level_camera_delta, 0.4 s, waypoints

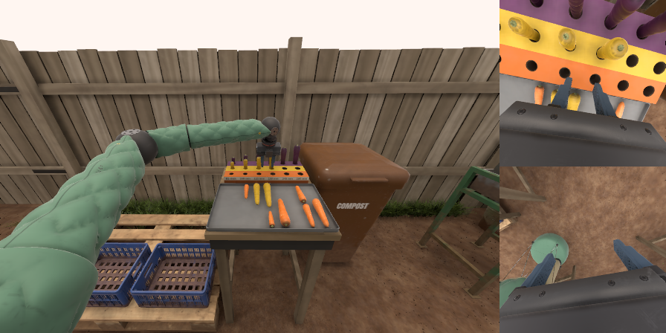R 666 205 140, 0 100 0, 98 0 -21, 110. L 89 386 767, 1 98 22, 100 -1 -1, 40. Base. Head 12 27. Camera 499, 0 46 89, 100 0 0

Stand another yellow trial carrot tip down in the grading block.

R500500500 L447537430442500501500 B500500500
